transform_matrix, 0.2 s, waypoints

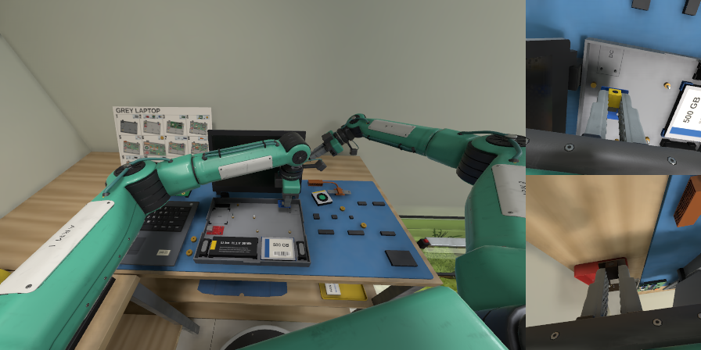R 712 -380 887, 18 70 -69, -97 25 0, 13. L 500 -190 875, -1 0 -100, -97 25 1, 13. Base. Camera 138 -22 1340, 73 -17 -66, -23 -97 0
right matrix: -0.173 -0.968 0.184 0.712 -0.667 0.252 0.701 -0.380 -0.724 -0.002 -0.689 0.887; gripper: 0.013
left matrix: -0.255 -0.967 -0.014 0.500 -0.967 0.255 -0.004 -0.190 0.007 0.012 -1.000 0.875; gripper: 0.013
base: 0.000 0.000 0.000

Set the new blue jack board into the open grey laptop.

right matrix: -0.159 -0.967 0.198 0.745 -0.626 0.254 0.738 -0.351 -0.764 -0.007 -0.646 0.884; gripper: 0.000
left matrix: -0.255 -0.967 -0.008 0.499 -0.967 0.255 -0.010 -0.222 0.011 0.005 -1.000 0.863; gripper: 0.000
